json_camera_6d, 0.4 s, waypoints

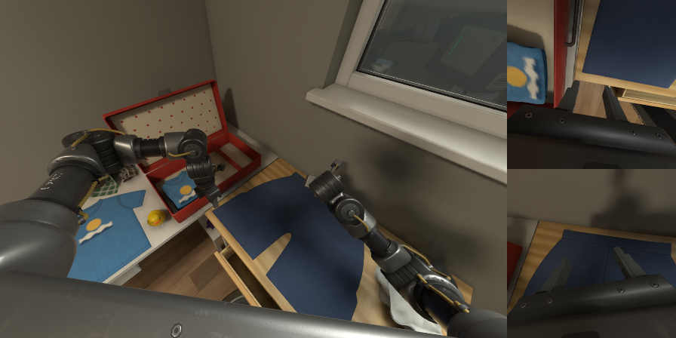R 263 65 686, 26 6 96, 91 31 -27, 80. L -171 132 698, 0 67 75, 66 56 -50, 44. Base. Head 7 49. Camera 885, 0 -66 -75
{"right": {"position": [0.263, 0.065, 0.686], "rotation": [0.316, -0.949, -0.023, 0.912, 0.310, -0.270], "gripper": 0.080}, "left": {"position": [-0.171, 0.132, 0.698], "rotation": [0.748, -0.494, 0.443, 0.664, 0.558, -0.498], "gripper": 0.044}, "base": [0.000, 0.000, 0.000], "head": [0.120, 0.849]}

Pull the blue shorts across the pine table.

{"right": {"position": [0.266, 0.066, 0.685], "rotation": [0.316, -0.948, -0.024, 0.912, 0.311, -0.268], "gripper": 0.080}, "left": {"position": [-0.169, 0.132, 0.697], "rotation": [0.748, -0.494, 0.443, 0.664, 0.559, -0.497], "gripper": 0.044}, "base": [0.003, 0.000, 0.017], "head": [0.120, 0.850]}
